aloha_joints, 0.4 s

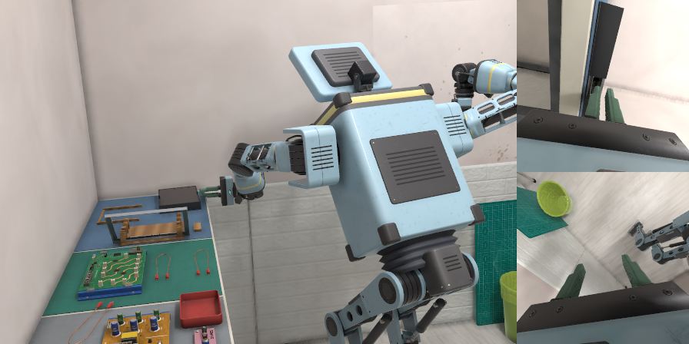R joints 93 135 -36 133 -53 97 142, 198 -471 1027, -1 0 -100, -74 68 0, 67. L joints 116 17 -129 55 -148 107 38, 673 410 813, 23 97 1, 1 -1 100, 10. Torso joints 313. Base. Camera -1377 1008 1411, 90 -37 -24, -39 -92 -6
[2.024, 0.294, -2.243, 0.965, -2.585, 1.864, 0.663, 0.09, 1.630, 2.364, -0.631, 2.317, -0.927, 1.700, 2.484, 0.61, 0.313, 0.000, 0.000, 0.000]

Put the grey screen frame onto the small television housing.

[2.144, 0.388, -2.190, 1.194, -2.504, 1.790, 0.507, 0.09, 1.631, 2.365, -0.631, 2.317, -0.927, 1.700, 2.483, 0.61, 0.313, 0.000, 0.000, 0.000]
